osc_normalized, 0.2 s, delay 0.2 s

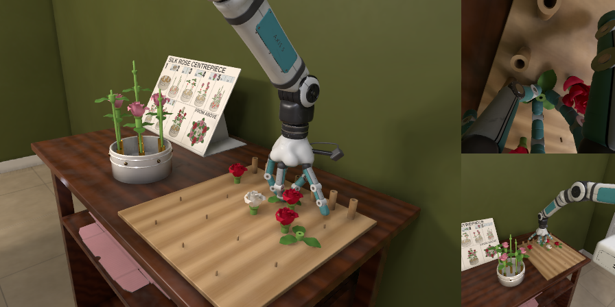R 736 -25 24, 0 0 -100, -90 43 -1, 13, tips 0 -5 145, 107 -35 134, 12 15 146, -13 16 145, -107 -35 134. Base. Camera 135 -471 418, 63 69 -37, 75 -66 3

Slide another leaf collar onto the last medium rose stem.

[-0.002, -0.001, 0.048, 0.000, 0.000, 0.000, 1.00, 0.000, 0.000, 0.000, -0.016, 0.005, 0.008, 0.000, 0.000, 0.000, 0.000, 0.000, 0.000, 0.021, 0.007, 0.012, 0.000, 0.000, 0.000]
